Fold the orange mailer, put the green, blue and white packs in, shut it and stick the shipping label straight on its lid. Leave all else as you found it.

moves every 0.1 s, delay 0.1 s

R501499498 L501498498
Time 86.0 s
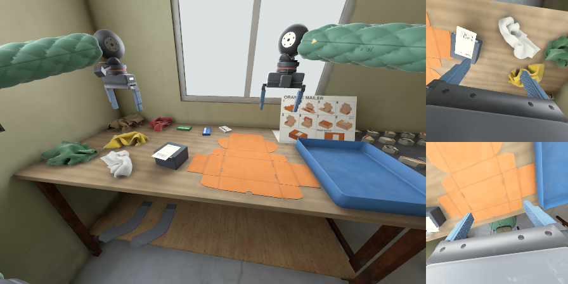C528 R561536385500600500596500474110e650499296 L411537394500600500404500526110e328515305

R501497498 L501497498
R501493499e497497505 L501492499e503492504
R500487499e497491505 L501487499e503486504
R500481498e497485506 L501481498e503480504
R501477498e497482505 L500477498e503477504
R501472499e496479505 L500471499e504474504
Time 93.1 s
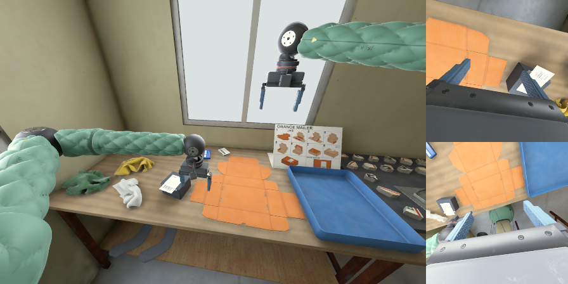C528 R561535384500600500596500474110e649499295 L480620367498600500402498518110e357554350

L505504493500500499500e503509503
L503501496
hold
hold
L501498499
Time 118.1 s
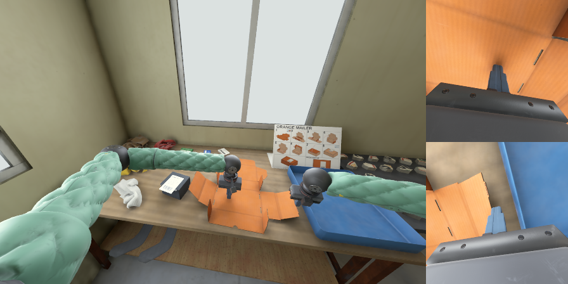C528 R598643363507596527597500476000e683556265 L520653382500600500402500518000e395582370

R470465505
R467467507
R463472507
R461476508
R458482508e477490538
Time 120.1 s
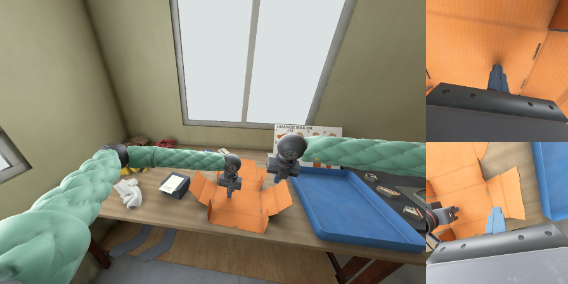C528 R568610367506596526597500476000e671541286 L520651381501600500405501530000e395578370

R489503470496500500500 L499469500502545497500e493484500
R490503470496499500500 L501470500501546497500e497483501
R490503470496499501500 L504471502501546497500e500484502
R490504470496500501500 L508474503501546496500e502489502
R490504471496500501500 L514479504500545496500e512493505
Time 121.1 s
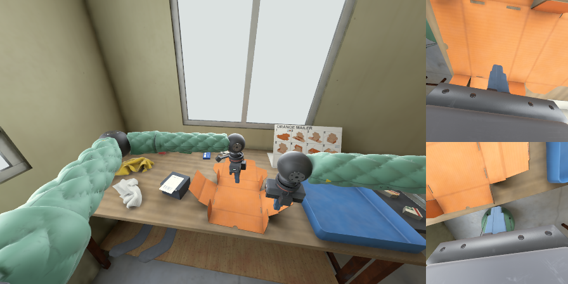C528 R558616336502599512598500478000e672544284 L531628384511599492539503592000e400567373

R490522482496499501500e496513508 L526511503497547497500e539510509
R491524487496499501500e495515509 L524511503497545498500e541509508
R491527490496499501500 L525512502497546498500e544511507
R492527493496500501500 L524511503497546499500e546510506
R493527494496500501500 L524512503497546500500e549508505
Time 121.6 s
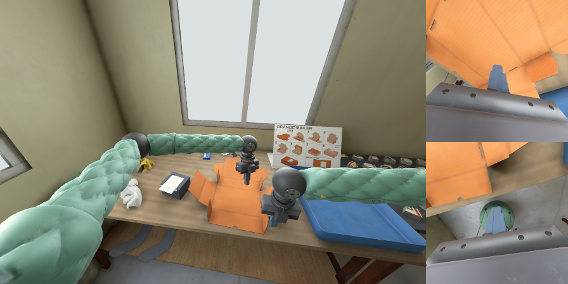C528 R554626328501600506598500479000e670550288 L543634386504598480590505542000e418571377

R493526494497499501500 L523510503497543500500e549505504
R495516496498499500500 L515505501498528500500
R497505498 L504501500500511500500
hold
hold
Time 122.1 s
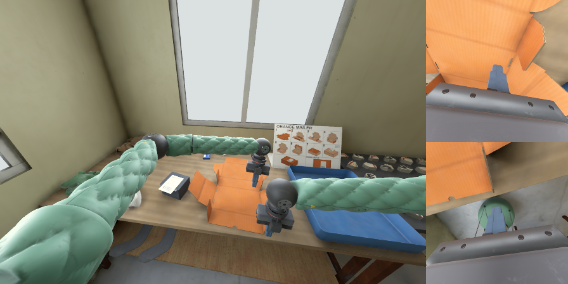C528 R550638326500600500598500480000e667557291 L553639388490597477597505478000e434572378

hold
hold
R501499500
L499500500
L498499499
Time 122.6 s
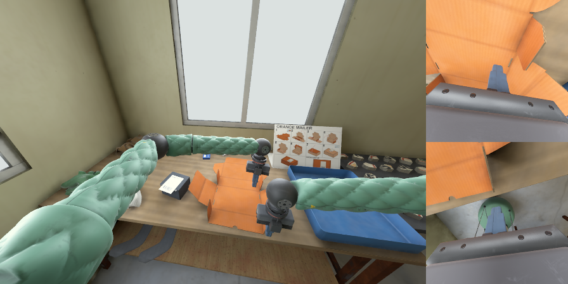C528 R551638326500600500598500480000e668557291 L553639388490597477597505478000e434572378

hold
R499499499
hold
R499505503 L499509500500500500532
R499514509 L498526500
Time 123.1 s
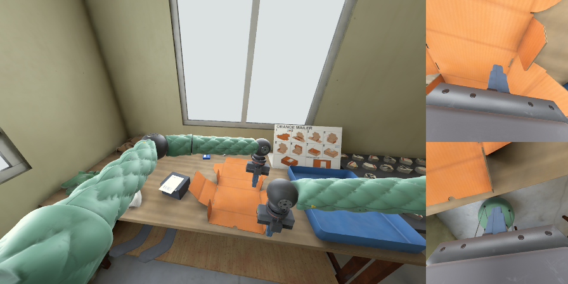C528 R551638326500600500598500480000e668557290 L553639388490597477597505478000e434572378

R500517512 L497534500
R500510509 L497525500
R500501505 L498513500
R500498503 L499509499e505505499
R500497503 L499507498
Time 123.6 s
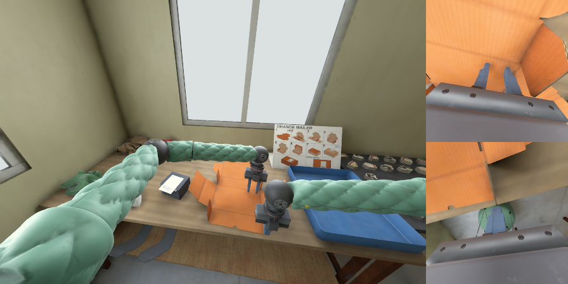C528 R551644330500600500598500480000e667560291 L552651388490597477597505478032e434579377

R500497505
R501494508 L499505499500500500500
R501487511
R502482514
R502480517
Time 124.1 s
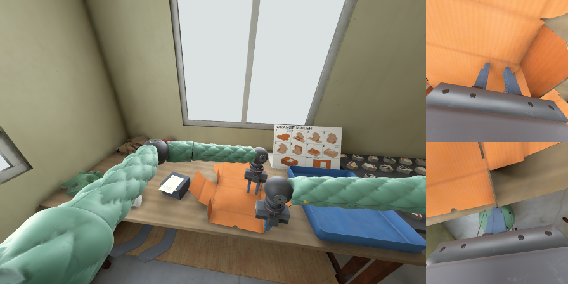C528 R552642334500600500598500480000e667558292 L552652389491597478598504478031e435579378

R503483520
R503485524e497490505
R504488527
R504490529
R503495529
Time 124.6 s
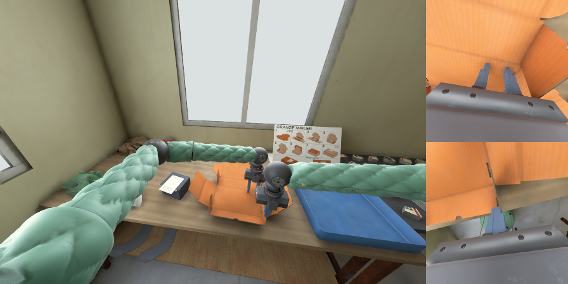C528 R554634343500600500598500480000e666553294 L553653389491597477598504478031e435579378

R503499528
R503502526
R504505522
R503506519
R502506514
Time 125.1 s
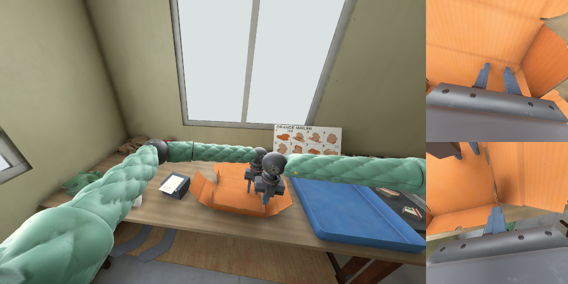C528 R556634358500600500598500480000e664554297 L553653389491597477598504478031e435579378

R501506509
R500505503
R499504500 L495495500498500501500
L488478505495500501500
L479464512492499502500
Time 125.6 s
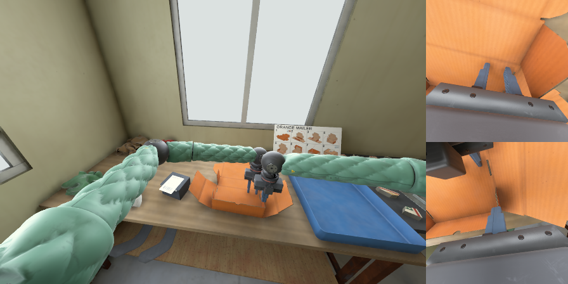C528 R557636362500600500598500480000e663555298 L552652389491597476598504478032e435579378

L473460517489499502500
L467467521487499502500e490492501
Re498501503 L465473524486500502500e491495500
L464477525487500502500e493497500
L463478526487499502500e493500499
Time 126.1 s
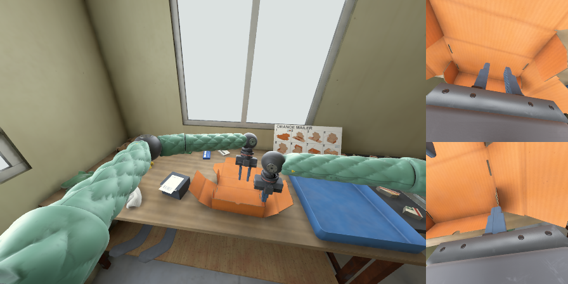C528 R557636362500600500598500480000e663554298 L539636398488590458598503479032e426573378

L462481526487499502500e497492501
L461483526486500502500e500477502
R499502498 L460489526486500502500e503473502
L460498523487499502500e506481502
L463511518490499501500e505497501
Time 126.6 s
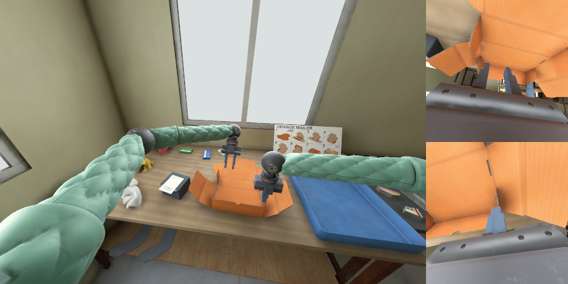C528 R557636362500600500598500480000e663554298 L519628411486577438598501479032e421565378

L471526508e502513500
L481539496e501523499
L489545488e503527499
L495536488e506523499
L499518492
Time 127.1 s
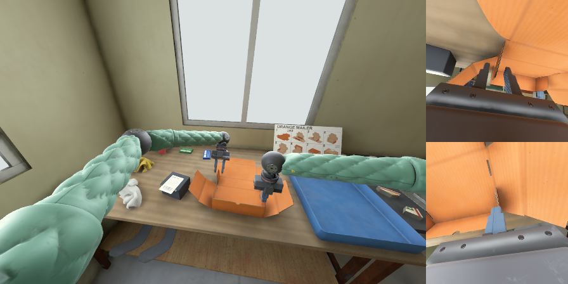C528 R557636362500600500598500480000e663554298 L507642414486571431598500480032e417568377

L500504497500500500500
hold
hold
hold
L500498499500500500468
hold
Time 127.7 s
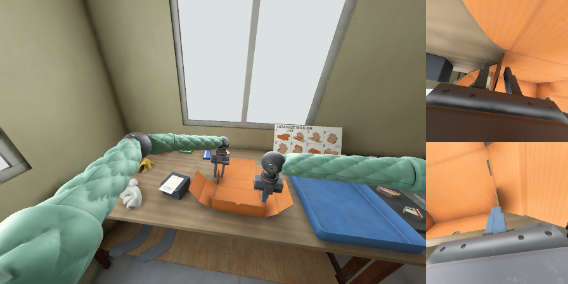C528 R557636362500600500598500480000e663554298 L506647413486571431598500480032e417571376

hold
hold
hold
hold
L499498499502501500500
L498495497511501498500
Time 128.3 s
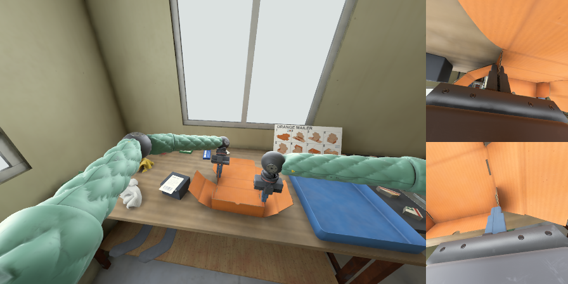C528 R557636362500600500598500480000e663554298 L507647412486571430598499480002e417571376

L498493494521501496500
L496491491527500495500e466478494
L497492491528501494500e468478493
L497493491528501494500e470483492
L498494490528501494500e471485491
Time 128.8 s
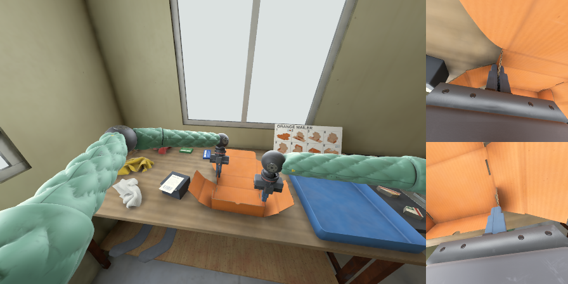C528 R557635362500600500598500480000e663553298 L506644410491588453598500481002e403561374

L497496489528501495500
L498496489528501495500
L497497488528501494500
L498498488528501494500
L497500487528501495500
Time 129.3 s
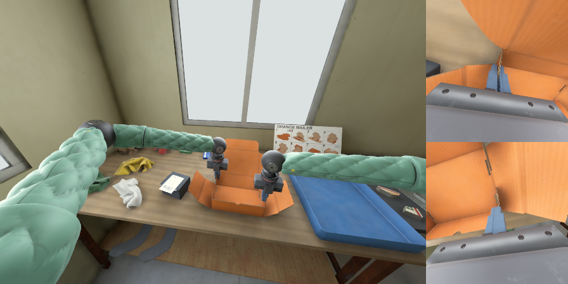C528 R558635363500600501598500480000e663553298 L505642406500600501598500481002e387554368

L498501488527501495500
L498503488527501495500e491509496
L498504489526501495500
L499504491521500496500
L499504493516500497500
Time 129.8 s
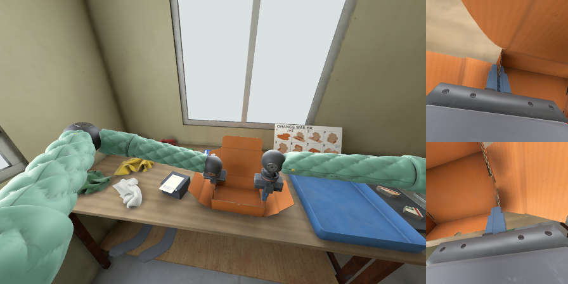C528 R558634363500600501598500480000e663553298 L504642400511585552598499480002e378556364

L499503495512500498500
L499503495511500498500
L500502497507500499500
hold
hold
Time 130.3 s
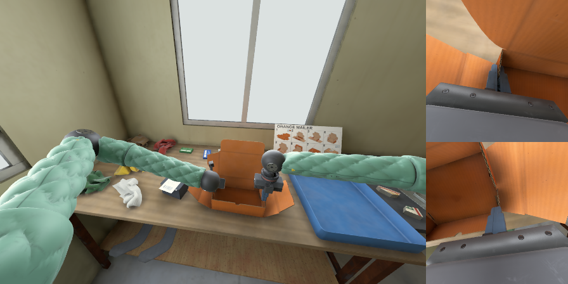C528 R558634363500600501598500480000e663553298 L503643397514572568598500479002e377562363

L499504498501499500500
L498507497500498500500
L497509495498498500500
R500500497 L496511494497498501500
R501482497
R504461498
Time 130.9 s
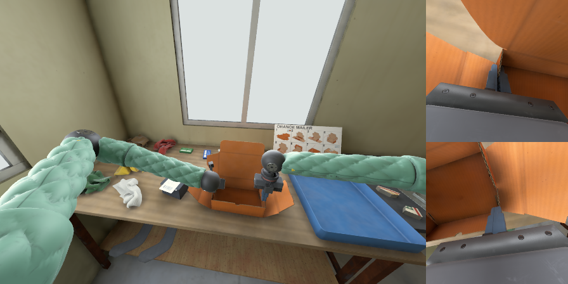C528 R558634363500600500598500480000e663553299 L503643397513573567598499481002e376562364

R518452500e511477485
R533459501500499500500
R547473502
R552484503
R556489504500499500500e521498466
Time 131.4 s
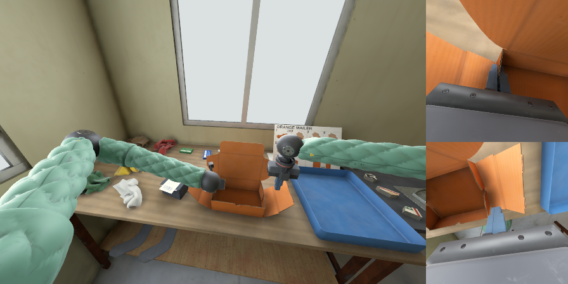C528 R572617364500600500598500481000e670545289 L503644397513574566598499481002e377562364

R555494503
R549509500
R540523498 L497509498
R524521498
R508508499
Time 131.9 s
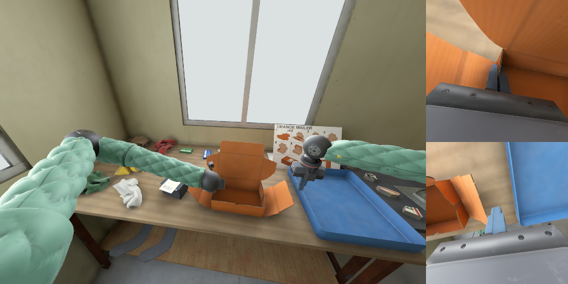C528 R597621365499600500598501481000e680547272 L503643397513574566598500481002e376562364

hold
R498498499
hold
R499498499500499500500
R499505500500499501520
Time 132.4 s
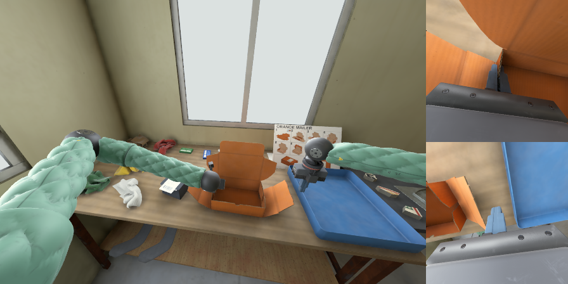C528 R598622364500600500598500481000e681549270 L503643397513574566598500481002e376562364

R498517500500500503500
R498526499501500504500e500515501
R498529499501500504500e501515500
R496521500502500506500e501514500
R492512501502500509500e501512498
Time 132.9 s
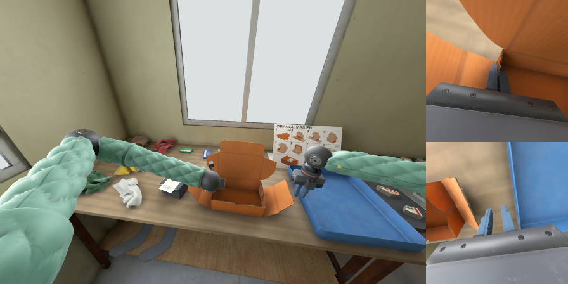C528 R598630364495600501598505482020e681553269 L503643397513574566598500481002e376562364

R490502502502500511500
R488499502502500512500
R490498501502500510500
R494499500
hold
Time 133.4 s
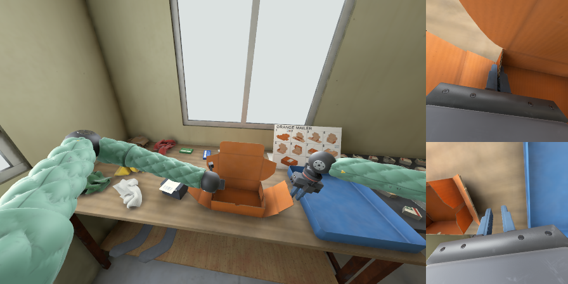C528 R593635365476597504596524483020e683558265 L503644397513574566598500481002e376562364

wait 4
R498498499
hold
R498499499
hold
hold
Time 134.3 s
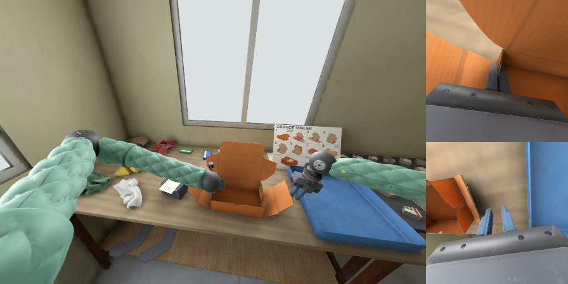C528 R593635365476597504595524483020e683559265 L503644397513574566598500481002e376562364

R495499500501500505540
R491500501502500511500
R490501501503500514500
R489501501503500514500 L497509498500499500500
R488502501503500514500
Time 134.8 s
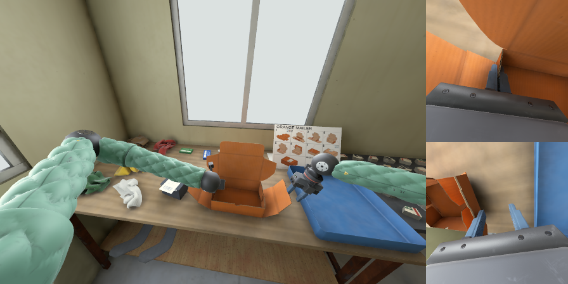C528 R591635366467594506593534483052e684562262 L503644397513574566598500481002e376562364

R487502501502500513500
R483505502502500514500
R478508503502500514500
R475512504503500514500e496520505
R477507504503500514500
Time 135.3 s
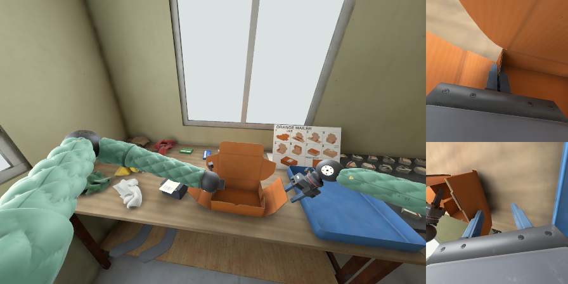C528 R585635367444582510581557485060e685570259 L502644397513574566598500482002e376563364

R478505503503500515500
R476504503503500515500
R475499503502500511500
R474492504501500505500
R473485505e493498520
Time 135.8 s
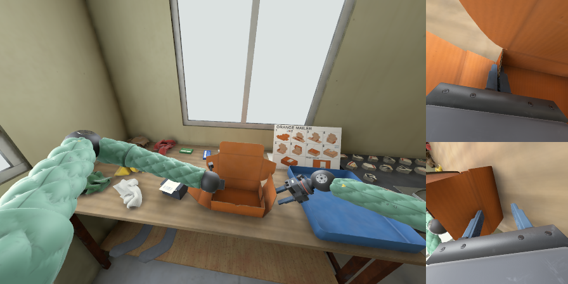C528 R572640369425564513563577488060e683580259 L502644397513574566598500482002e376563364

R472482504500500498500
R469484505500501496500
R466489505499500493500
R474497504497500485500
R484502502496500478500e482466543
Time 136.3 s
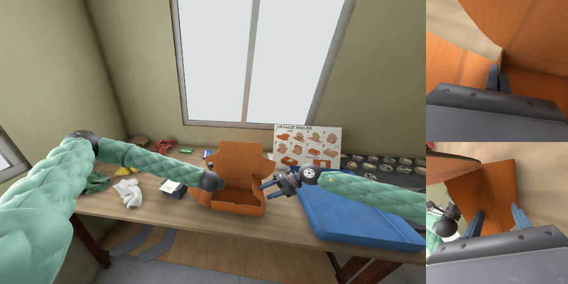C528 R560633371426566514565575488060e679575270 L502644397513574566598498482002e376563364

R492505501495500474500
R495504500495500474500
R497503500497500482500
hold
R500501499
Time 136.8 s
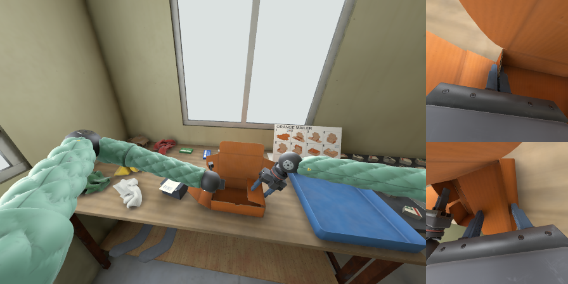C528 R554634372456589508588545484061e671559287 L502644396513574566598499482002e377562364

hold
R499501500500500498500
R499505501502501491500
R499510503504502483500
R498512504505503478500
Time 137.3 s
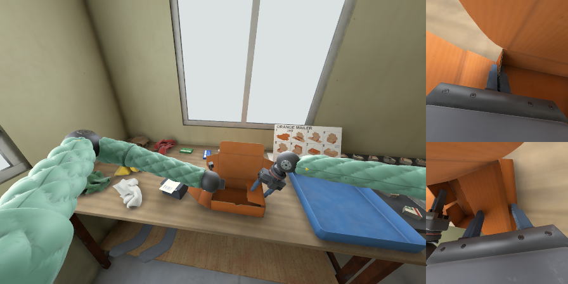C528 R553635373460591508590541484060e670558290 L502644396513574566598500482002e376562364

R498512505505503478500
R499513505508502479500
R500516507511502482500
R501520508515502486500e482500520
R501520508518501489500e489507513
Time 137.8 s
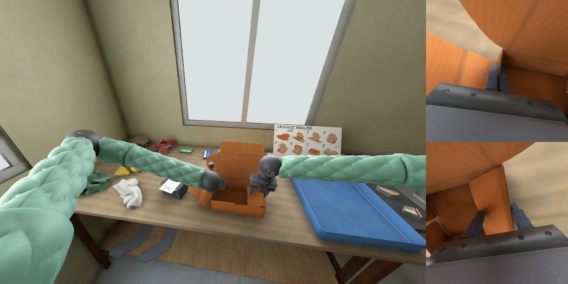C528 R554641375497598522598507482060e659550303 L503644396513574566598500482002e377562364

R500513505513500494500
R500506502
hold
hold
R506502501505500495490
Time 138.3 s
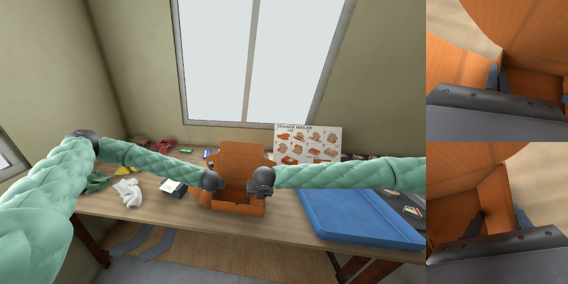C528 R554646378507592537598500482061e656551306 L503643396513574566598500482002e376562364

R511503503510500491490
R513502503511500492460
R511499502510500496490
R505500501506500499490
R503500500503501499490
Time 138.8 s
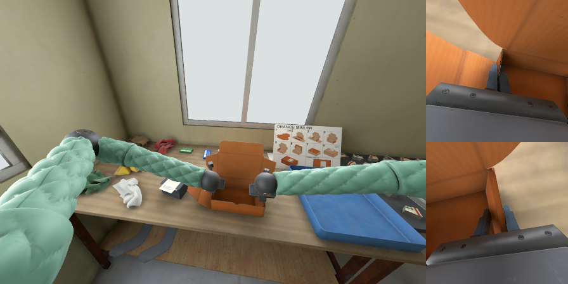C528 R558647379514586548598494482029e658552305 L502643396512574566598500482002e376562364

R503500500502501504490
R502499499502501511490 L500508499
R503500499503501514491
R502499499503500512492
R501499499501500502493
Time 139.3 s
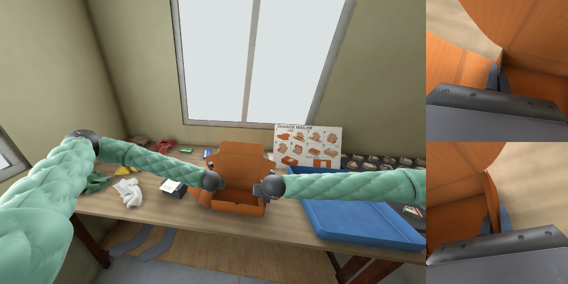C528 R560647379502585553598509482013e664556297 L502643396512574566598500482002e377562364

R501500499499500494493e492494511
R500500500499500492493
R499500500499500494494
R499500500499500497495
R500500499499501499495
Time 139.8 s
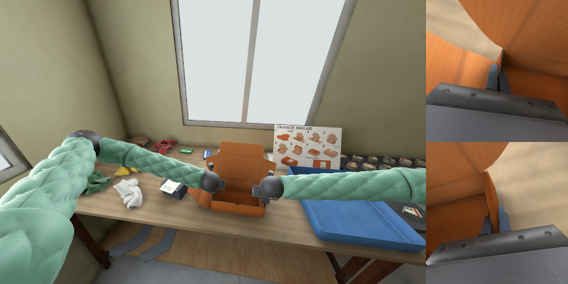C528 R560648379508584553598502482010e662554301 L503644396512574566598500482002e377563364

R499500499499501500495
hold
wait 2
R498507499499500500507 L499487493496500501518
R496513499499499500500 L497465487490500502500
R497519499 L496447483484500503500
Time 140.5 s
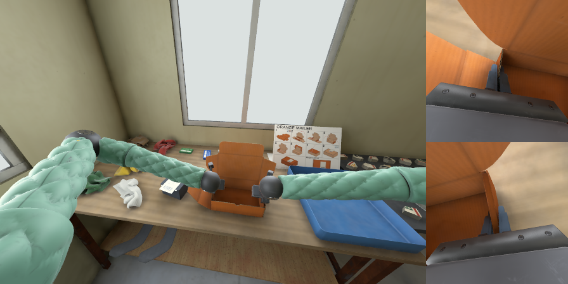C528 R560648379509584553599500484009e661554301 L502644395511576565598500482006e377562364

R498521499 L491446481478499504500
R500519500502501500500 L480453478475500504500
R500519501 L466462477473500504500e471474480
R500519501 L453476477472499505500
L448488479473499505500
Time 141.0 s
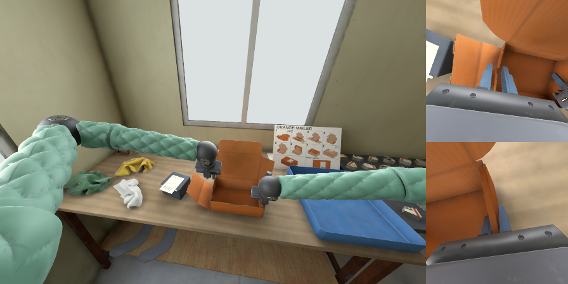C528 R559651379508587549599500484010e660555303 L494620386506594534598500483020e367546358

L450508486477500504500
R500517502 L458522494483500502500
R500512502 L475520498490500502500
R500507502 L490507499
R501501502
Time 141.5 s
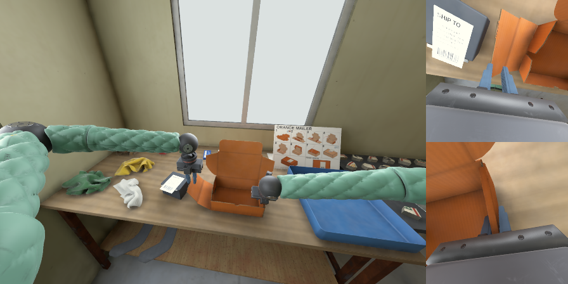C528 R560651379508587549599500484010e661555303 L473624380501600501599499484020e353548347

R502497501 L501497498
R506496500
R513497498e507499492
R522499496
R528500494
